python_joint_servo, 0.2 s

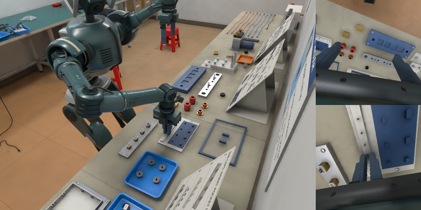R joints 88 39 -103 97 -93 76 -24, 469 -171 27, -1 1 -100, 99 -13 -1, 8. L joints 120 47 -84 115 121 -106 73, 344 172 322, 0 0 -100, 0 100 0, 110. Torso joints 349. Base. Camera 740 -846 725, -33 73 -60, 92 40 -3
right.servo_j([1.530, 0.686, -1.797, 1.698, -1.627, 1.323, -0.423])
right.gripper.move(0.008)
left.servo_j([2.091, 0.817, -1.465, 2.000, 2.114, -1.842, 1.281])
left.gripper.move(0.110)
torso.move(0.349)
base.move(0.000, 0.000, 0.000)

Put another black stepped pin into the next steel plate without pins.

right.gripper.move(0.005)
